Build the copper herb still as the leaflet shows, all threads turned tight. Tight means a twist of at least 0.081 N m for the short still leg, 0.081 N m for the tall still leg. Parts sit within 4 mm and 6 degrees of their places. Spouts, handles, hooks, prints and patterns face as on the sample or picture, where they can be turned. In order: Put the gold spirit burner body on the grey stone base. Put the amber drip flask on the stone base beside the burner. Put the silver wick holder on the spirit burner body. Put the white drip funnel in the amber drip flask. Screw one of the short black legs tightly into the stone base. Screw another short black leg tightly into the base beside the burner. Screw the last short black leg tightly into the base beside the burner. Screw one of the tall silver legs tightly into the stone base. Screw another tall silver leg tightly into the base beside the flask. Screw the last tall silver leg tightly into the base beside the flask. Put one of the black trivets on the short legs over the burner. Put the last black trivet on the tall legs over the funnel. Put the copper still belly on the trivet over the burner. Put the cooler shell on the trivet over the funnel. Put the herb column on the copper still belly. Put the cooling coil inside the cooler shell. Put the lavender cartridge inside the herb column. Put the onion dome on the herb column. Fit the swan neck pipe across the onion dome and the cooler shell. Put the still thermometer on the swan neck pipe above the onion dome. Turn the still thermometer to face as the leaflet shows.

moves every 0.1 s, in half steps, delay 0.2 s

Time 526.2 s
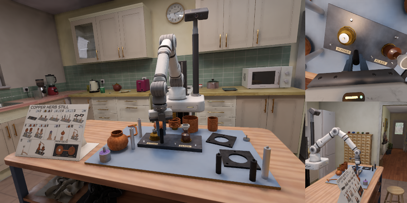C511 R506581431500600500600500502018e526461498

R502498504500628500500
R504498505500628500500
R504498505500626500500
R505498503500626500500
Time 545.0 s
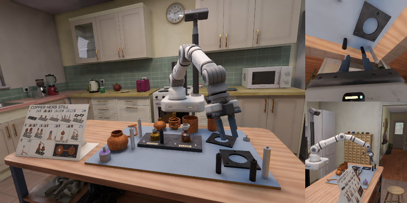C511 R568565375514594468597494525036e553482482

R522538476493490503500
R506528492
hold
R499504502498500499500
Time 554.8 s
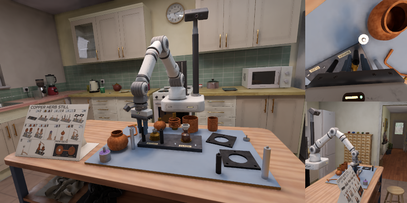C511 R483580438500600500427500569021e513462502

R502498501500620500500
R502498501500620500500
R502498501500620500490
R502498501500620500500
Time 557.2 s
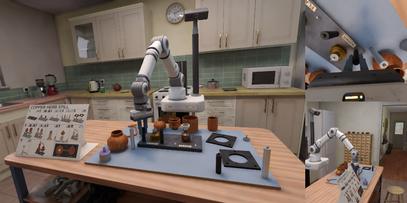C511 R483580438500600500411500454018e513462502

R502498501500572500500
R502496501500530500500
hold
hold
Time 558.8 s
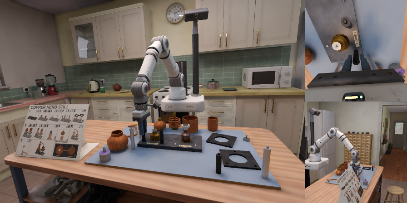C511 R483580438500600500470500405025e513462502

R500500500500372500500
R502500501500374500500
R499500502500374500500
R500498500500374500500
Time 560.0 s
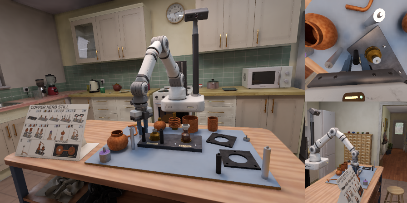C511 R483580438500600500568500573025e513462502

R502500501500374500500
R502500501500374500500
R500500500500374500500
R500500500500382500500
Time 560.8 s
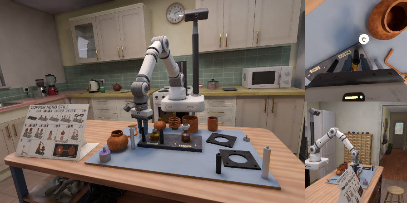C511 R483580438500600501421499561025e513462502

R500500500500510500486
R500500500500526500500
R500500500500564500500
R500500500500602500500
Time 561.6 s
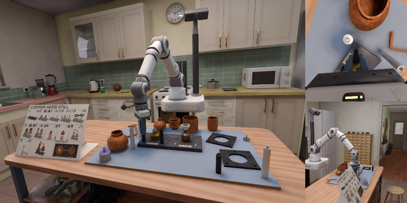C511 R483580438500600501470499595018e513462502

R500500500500628500500
R500498500500626500500
R500498500500626500500
R500498503500626500500
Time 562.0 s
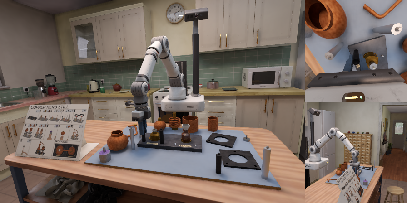C511 R483580438500600500557500582018e513462502

R500498503500628500500
R502498501500628500500
R502498501502626501500
R502498501500626500500
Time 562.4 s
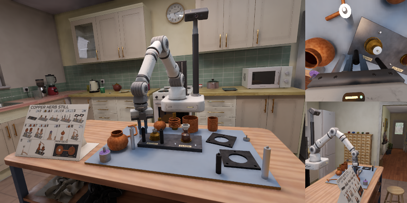C511 R483580438500600500600500507018e513462502

R502498501500626500500
R502498501501628498500
R502498501500628500500
R502498501500626500500
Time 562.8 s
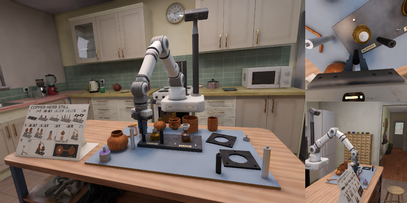C511 R483580438500600500568500427018e513462502

R502498501501626498500
R502498501500628500500
R502498501500628500500
R502498501500626500500
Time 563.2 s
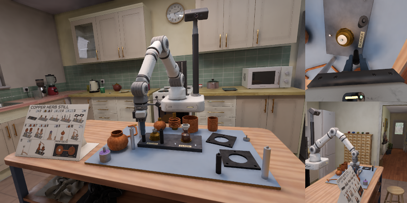C511 R483580438500600501485500401018e513462502

R502498501500626500500
R502498501500626500500
R502498501500628500500
R502498501500620500500
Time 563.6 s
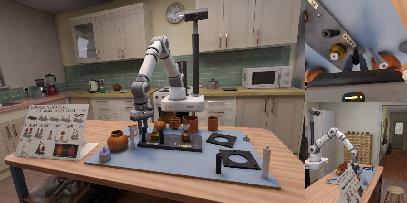C511 R483580438500600501413500450018e513462502

R500498500500578500500
hold
hold
hold
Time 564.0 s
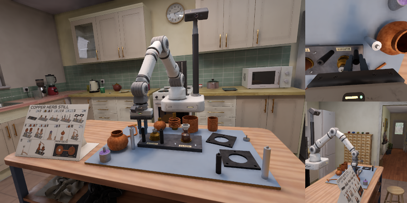C511 R483580438500600501403500525018e513462502

hold
hold
R500496500
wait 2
R500496500500492500510
R500496500500474500507
R500496500500436500500
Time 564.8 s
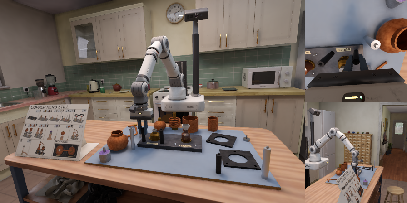C511 R483580438500600501404500526018e513462502

R502496501500398500500
R502500501500378500500
R500500500500374500500
R499500502500374500500
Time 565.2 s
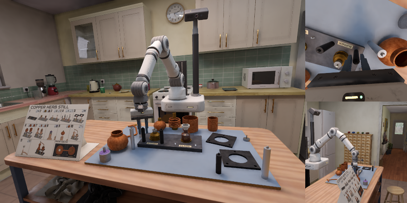C511 R483580438500600501403500475025e513462502

R499500502500374500500
R502500501501372498500
R500498500501372498500
R500500500500374500500
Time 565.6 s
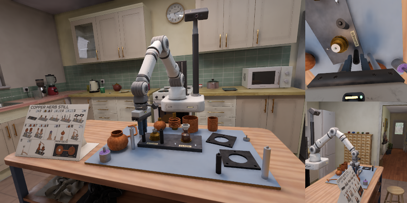C511 R483580438499600500459500409025e513462502

R499500502500374500500
R502500501500372500500
R500498500500372500500
R500498500500374500500
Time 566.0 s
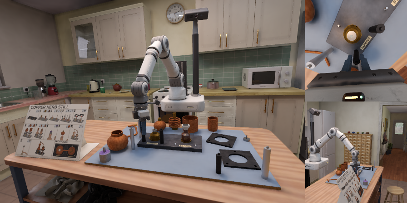C511 R483580438500600501546501411025e513462502

R500498500500374500500
R500500500500374500500
R500500500500374500500
R500500500500374500500
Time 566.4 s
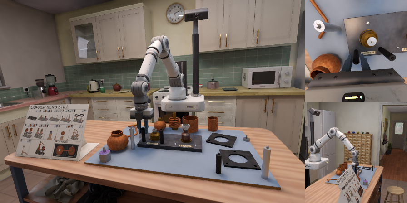C511 R483580438500600500595500470025e513462502

R502500501500372500500
R502500501500372500500
R500500500500372500500
R500498500500374500500
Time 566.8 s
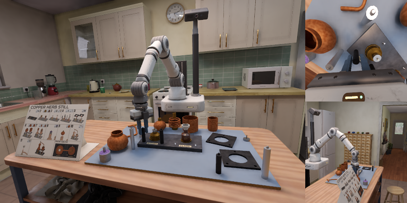C511 R483580438500600500576500565025e513462502

R499500502500374500500
R499498502500374500500
R500500500500374500500
R500500500500372500500
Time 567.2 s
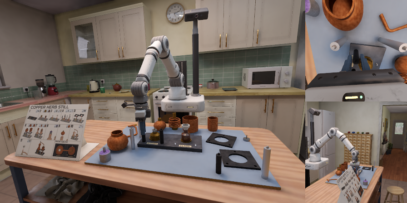C511 R483580438500600501496499600025e513462502

R500500500500380500500
R500498500500424500500
R500498500498470499500
hold
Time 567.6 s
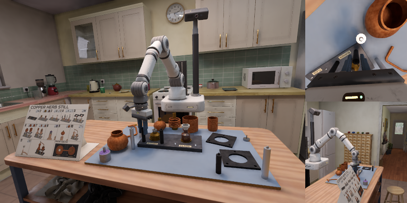C511 R483580438500600501423499563025e513462502

R499500502500500500500
hold
hold
hold
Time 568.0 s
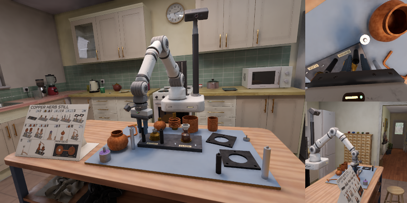C511 R483580438500600501419500559025e513462502

hold
R502500501500510500486
R502500501500526500500
R500498500500564500500
R500498500500602500500
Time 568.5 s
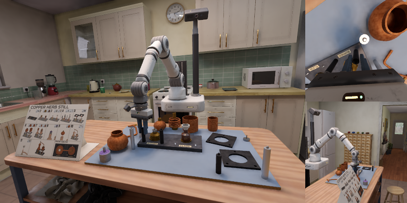C511 R483580438500600501422500563019e513462502

R500498500500622500500
R500498500500626500500
R499498502500626500490
R499498502500628500500
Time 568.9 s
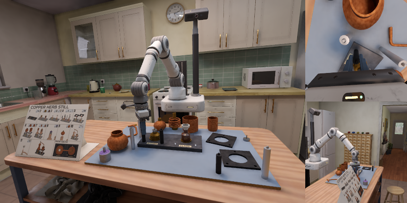C511 R483580438500600501481499598018e513462502

R499498502500628500500
R499498502500626500500
R499498502500626500500
R499498502500626500500
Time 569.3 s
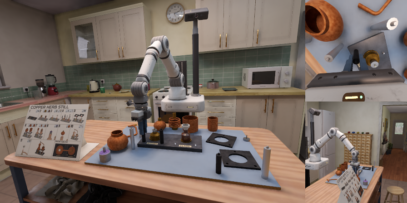C511 R483580437500600500565500576018e513462502

R500498503500628500500
R500498503500628500500
R500498503500626500500
R500498503501626498500
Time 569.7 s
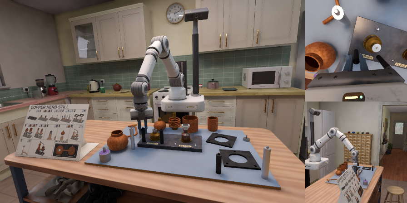C511 R483580437500600500600500496018e513462502

R500498503501628498500
R502498504500628500500
R503498502500626500500
R503498502501626498500
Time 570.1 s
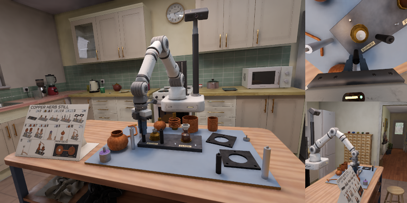C511 R483580437500600500559500419018e513462502

R503498502501626498500
R503498502500628500500
R502498501500628500500
R503496500500626500500
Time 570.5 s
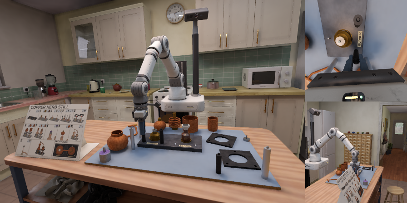C511 R483580438499600501474500403018e513462502

R503496500500626500500
R503496500500626500500
R503496500500628500500
R501496498500620500500
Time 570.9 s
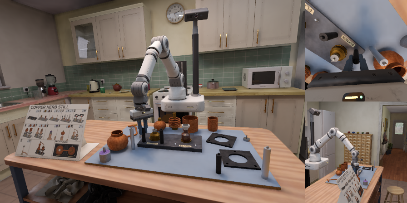C511 R483580438500600501408500460018e513462502

R500496500500578500500
hold
hold
R500496500
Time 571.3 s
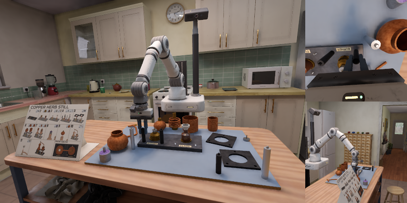C511 R483580438500600501404500527018e513462502

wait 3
R500494500
hold
hold
R500494500500492500510
R500494500500476500507
R500496500500440500500
R502502501500406500500
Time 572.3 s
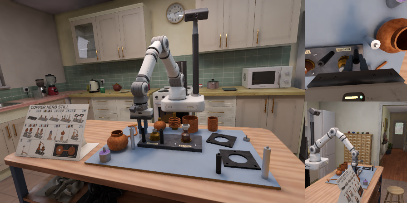C511 R483580438500600501403500525021e513462502

R502502501500388500500
R502500501500384500500
R500500500500384500500
R500500500500384500500
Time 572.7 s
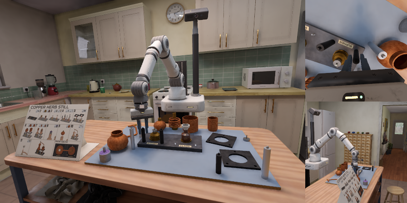C511 R483580438500600500405500469025e514462502

R499500502501384498500
R499498502501384498500
R500500500500384500500
R500500500500384500500
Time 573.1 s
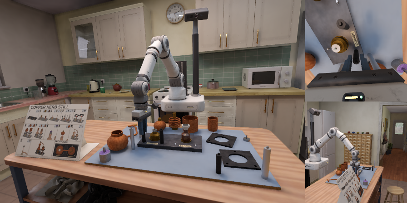C511 R483580438500600501459500409025e514462502

R502500501500384500500
R500498500500384500500
R500498500500384500500
R500498500500384500500
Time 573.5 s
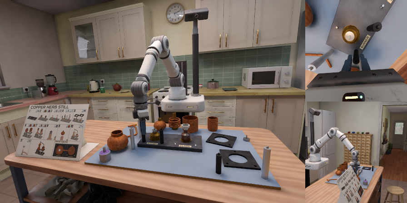C511 R483580438500600501539501408025e513462502

R500500500500384500500
R500500500500392500500
R502500501500430500500
R502500501500472500500
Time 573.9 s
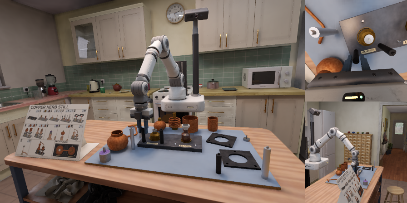C511 R483580438500600500594500466025e513462502

hold
R499500502500500500500
hold
R500498500500502500486
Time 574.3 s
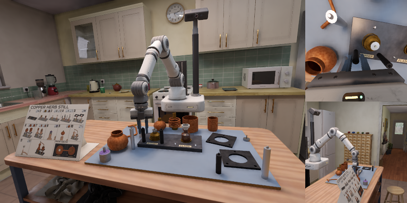C511 R483580438500600500600500496025e514462502

R500498500500510500500
R500500500500524500500
R500500500500560500500
R500500500500594500500
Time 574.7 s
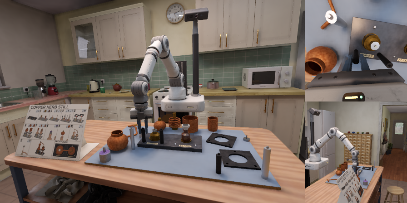C511 R483580438500600500600500494019e513462502

R500500500500612500500
R500500500500616500490
R500500500500616500500
R500500500500616500500
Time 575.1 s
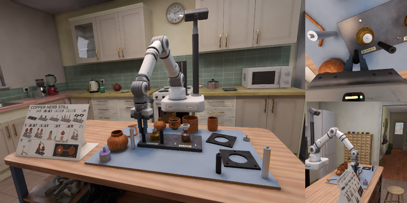C511 R483580438500600501581500441018e513462502

R500500500500616500500
R500500500500616500500
R502500501500618500500
R502500501500618500500
